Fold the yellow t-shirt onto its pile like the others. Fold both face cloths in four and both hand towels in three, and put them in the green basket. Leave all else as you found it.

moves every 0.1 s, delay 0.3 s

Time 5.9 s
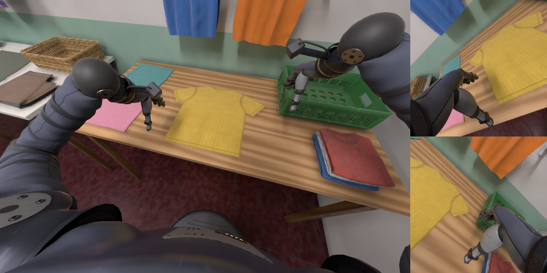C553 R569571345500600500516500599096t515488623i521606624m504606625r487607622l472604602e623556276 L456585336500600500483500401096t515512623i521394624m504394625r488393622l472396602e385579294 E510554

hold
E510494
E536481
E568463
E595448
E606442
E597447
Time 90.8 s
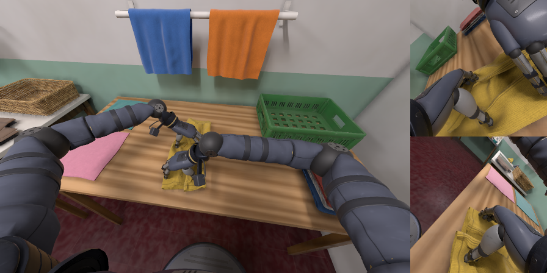C545 R476619315496600501401496511096t515488623i522603624m504603625r487604622l472602603e581573304 L480619354504600500400504507096t515512623i521397625m505394625r487396622l472401605e396565307 E508545

Lm499501500
hold
Lm499501500
Lm500501500
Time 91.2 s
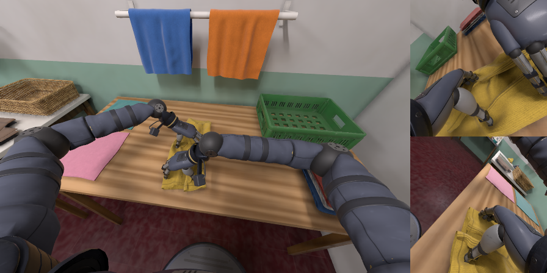C545 R476619315496600501401496511096t515489624i522603624m504603625r487604622l472602603e581574304 L480619354504600500400504507096t515510623i521397625m504395626r487396622l472401605e396565307 E508545

hold
hold
hold
hold
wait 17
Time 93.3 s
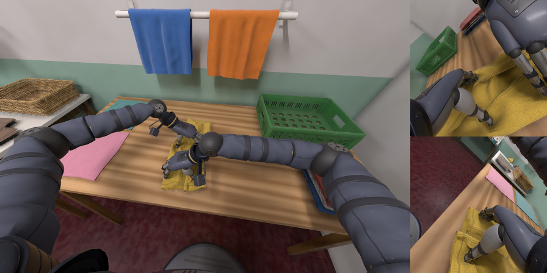C545 R476619315496600501401496511096t515489624i522603624m504603625r487604622l472602603e581573304 L480619354504600500400504507096t515510623i521397625m504396626r487396622l472400605e396565307 E508545

hold
hold
hold
hold
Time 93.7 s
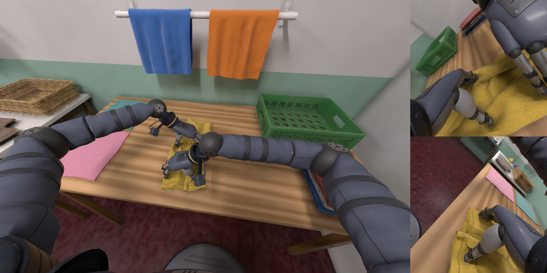C545 R476619315496600501401496511096t515489624i522603624m504603625r487604622l472602603e581573304 L480619354504600500400504507096t515510623i521397625m504396626r487396622l472400605e396565307 E508545

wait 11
Ll500498499
hold
hold
Rt500499500i499502500m500503500r500502500l500502499 Lt500501500i500498500m500499500r500498500l500498499
Rt500498500i499503500r500503500 Lt500502500m500498500r500497500l500498499
Li500498500l500498499
hold
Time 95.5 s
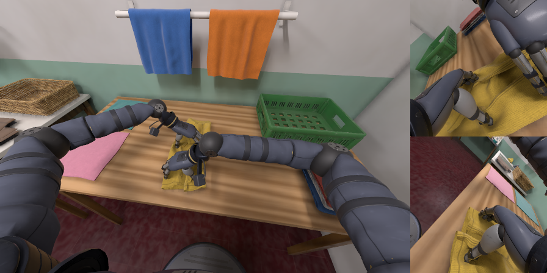C545 R476619315496600501401496511096t515489623i522603624m504603625r487604622l472602603e581573304 L480619354504600500400504507096t515511623i521397625m504396626r487396622l472398603e396565307 E508545

hold
hold
hold
hold
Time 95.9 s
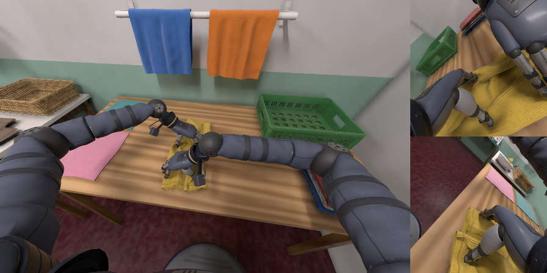C545 R476619315496600501401496511096t515488623i521604625m504606625r487607622l472604602e581573304 L480619354504600500400504507096t515512623i521396625m504394625r487393622l472396602e396565307 E508545

hold
Lm501499499
hold
hold
hold
hold
Lm499500501
hold
hold
hold
hold
Lm500500499
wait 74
R501492500i500501500r501499500 L500493500
R501484500t500501501m500499500r501498500l500499500 L500484500t500498500i499500500m500501500r500502500l500501501e499490501
R502478500 L500478500e499488501
R503476501499501500500t500504501i500497501m500496500r500497500l500498501 L500476502t500495501i500504500m500505500r500504500l500502501e499488501
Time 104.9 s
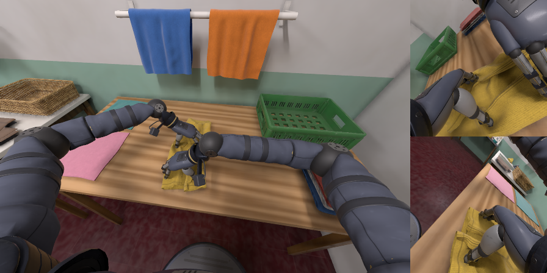C545 R476619315496600501401496511096t515488623i521604625m504606625r487607622l472604602e581573304 L480619354504600500400504507096t515512623i521396625m504394625r487393622l472396602e396564307 E508545

R507478504499503499500r500497500l500499501 L501480508502500500500t500492502i500502501m500503501r500507500l500505503
R512482506500506500500t500505501i500495501m500496500 L502485515504499500500t500487503i500504502m500504501r500507500l500505503
R518485508500508500500t500505501i500498500m500499500r500496500l500497502 L504488523504499500500t500495500i500505500m500506500r500505500l500501501
R523487510500508500500t500510502i500497501m500498500r500494500l500495503 L505489530504499500500t500498499i500509500m500509500r500505500l500503502
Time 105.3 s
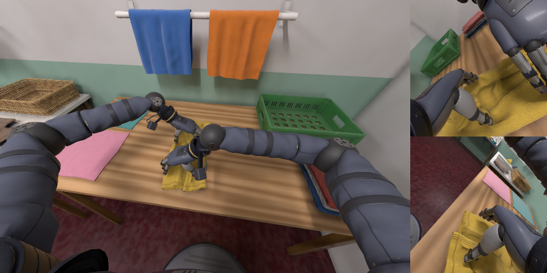C545 R477609315496600500401496513096t515490624i521603625m504603625r488604622l472603603e582567306 L480609355504600500400504507095t515508624i521399625m504397625r487397622l472398603e396559308 E508545

R526488512500507500500t499502500i500498500m500499500r500496500l500496502e521489492 L506491535505499500500t500501499i500507499m500505500r500505500l500504502
R528490513500507500500t500503500m500498500r500496500l500497502 L506493537505499500500t500496500m500505500r500505500l501506503
R529493513500507500500t500499499i501500499m500497500 L506495534505499500500t500495500i500504500m500505500r500505500l500505502
R528495512499507500500t500503499i501498499m500495500r500496500l500497501 L505497529504499500500i500504500m500505500r500505500
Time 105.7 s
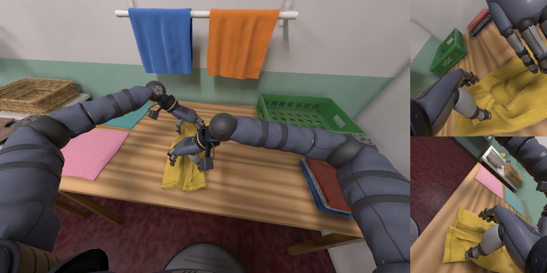C545 R486602319497600501403496524087t515498625i521600626m504601625r488598622l472599605e591563303 L482604366504600507400503506079t515500624i521407626m504405625r487405622l472402606e403557312 E508545

R527496512499506499500t500503500i500497500m500495500r500496500l500497501 L504499523504499500500t500496500i500505500m500505500r500505500l500505501
R525497513500506499500t500505500i500495500m500495500r499496500l500497501 L504500519504499499500t500496500i500504500m500505500r500505500l500506501
R525498514500506500500t500504500i500495500m500495500r499496500 L503501517504500499500t500496500i500505500m500505500r500505500
R525498514500505500500t500504500i500496500m500495500r500496500l500499500 L503501516504500500500t500496500i500505500m500505500r500505500l500504500
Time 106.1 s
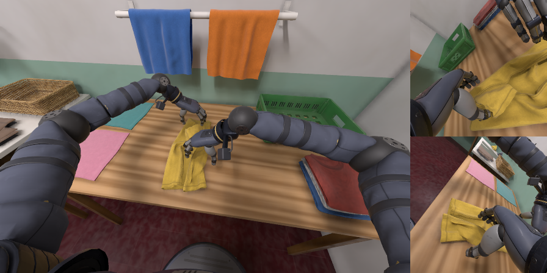C545 R498600325497600500406497534081t515500624i521596625m504597625r488594622l473593608e600562298 L484602381504599513400503505069t515496624i521412626m504411625r488411621l472409608e412558317 E508545

R526499514500504500500t500504500i500495500m500495500r500496500 L504502516503500500500t500496500m500505500
R526499514500505500500t500505500i500495500m500495500r500496500l499499500 L503503515503500500500t500496500i500504500m500505500r500504500l500504500
R526499515500505500500i500496500m500495500r500496500l499500499 L503504513503500500500t500496500e510497503
R526499516500505500500t500504500i500495500m500495500r500495500l499501499 L503504511504500500500t500496500i500504500m500504500r500504500l500503500e508498503
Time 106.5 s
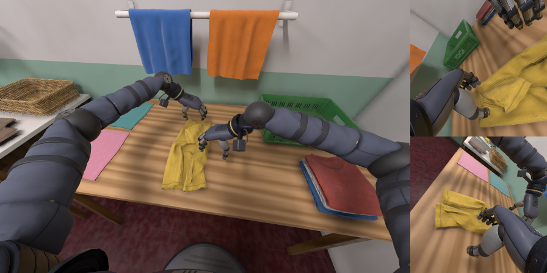C545 R509599332497600501409497542071t515505624i521591625m504590625r487589622l474587610e607562293 L485603389504598518400503505058t515491624i521418625m504417625r488418621l472416609e417559319 E508545

R526499517500505500500t500504500i500495500m500495500l499502498 L503506510504500500500t500496500l500502500
R526499516500505500500t500504500i500495500m500496500r500496500l499508498 L502508508503500500500m500501500l500502500
R520500512500504500500t500503500i500499500m500499500 L502506506t500493499i500504499m500502499r500501500
R513500508t500508500i500496500m500498500l500502500e506496495 L501504503502500500500t500499500i500501500m500501500
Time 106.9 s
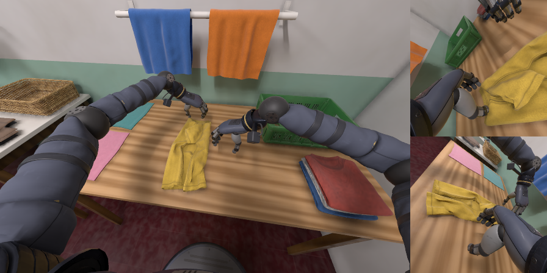C545 R521599339497600501413497549059t515510624i521584625m504584625r487584622l474583611e613562288 L486605395504597523400503505049t515486624i521422626m504422625r488422622l472419609e422559320 E508545

R506500504500501499500t500502500i500498500m500499500l500493500 Lt500494500i500504500m500503500
Rt500499500i500499500 Lt500501500i500499500m500500501
Ri500501500 L500500500m500499500
Lm500499500
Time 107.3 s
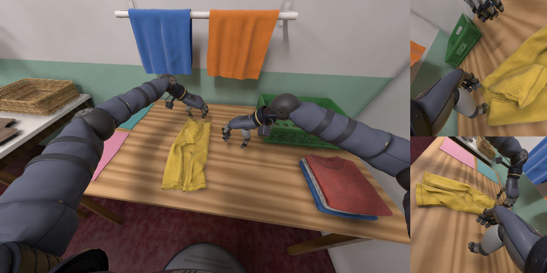C545 R529598344497600501415497553049t515516624i521580625m504581625r487581622l473589609e615560286 L487607397504597526400503505042t515482624i521425625m504424625r488423622l472421609e423560321 E508545

Li501500500r500501500l500501500
R500499500 L500502498499500500500i500501500m500501500
L499504495498501500500t500498500i500502500m500503500r500503500l500503500
L499506493498503500500t500496500m500501500
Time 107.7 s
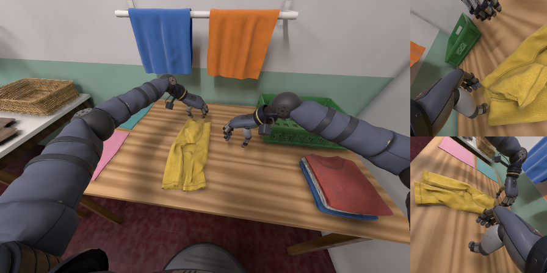C545 R529598344498600501415497553051t515514624i521580625m504581625r487581622l472583609e615560286 L487607397504596526400503505043t515482624i521424625m504424625r488423622l472421609e423560321 E508545

L500508493498504500500t500497500i500502500m500503500r500503500l500503500
L500510494497503500500t500498500i500501500m500501500
L500510496497503500500t500493499i500504500m500503499
L500511498t500499500i500500501m500501500
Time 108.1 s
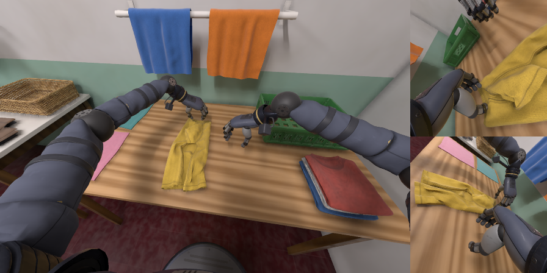C545 R529598344498600501415497553052t515514624i521580625m504581625r487581622l472583609e615560286 L487609395505597523400503508039t515480624i521426625m504426625r488426622l472424609e423562321 E508545

L501512499t500495500i500503500m500502500
L500512499t500503501i500499500m500500501
L500511499
L500509500i500499500m500499500
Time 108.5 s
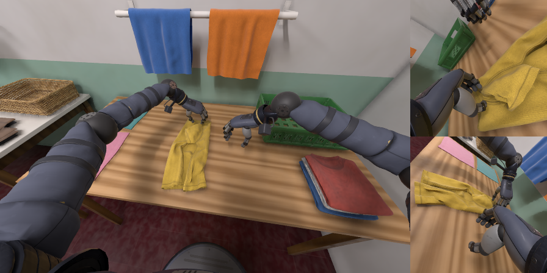C545 R529598344498600501415497553052t515514624i521580625m504581625r487581622l472583609e615560286 L487614393506598520401503511033t515476624i521428626m504428625r488427622l472425609e424564321 E508545

L500506500
hold
L500501500
hold
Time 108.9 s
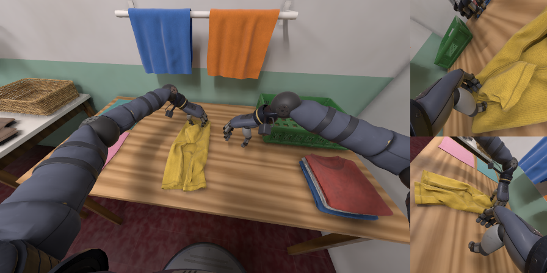C545 R529598344498600501415497553052t515514624i521580625m504581625r487581622l472583609e615560286 L487619393506598520401503511035t515478625i521428625m504428626r488427622l472425609e424566320 E508545

Lt499500500
L500500500t499505500i500496500m500496500r500496500l500497500
Lt499515500i500486500m500488500r500488500l500488500
L501500500t500508500i500493500m500497500r500497500l500493501
L501501500t500513499i500489500m500493500r500493500l500493500
L501501500t501519498i500487500m500487500r500487500l501492498
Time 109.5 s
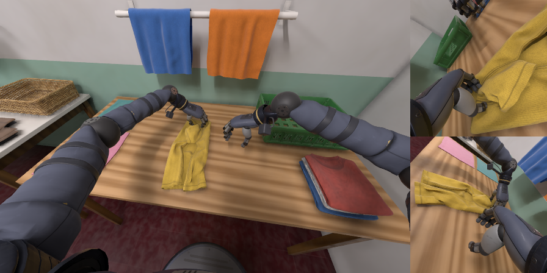C545 R529598344498600501415497553052t515514624i521580625m504581625r487581622l472583609e615560286 L487619393506598520401503511039t515480625i521426625m504425625r488425622l472423609e425566320 E508545

Lt501529497i500479500m500478500r500482500l501486495
Lt502530493i500479497m500478499r500482500l501486495
Lt501522492i500484495m500486499l500490496
Lt500507497i500495498r500492500l499494497
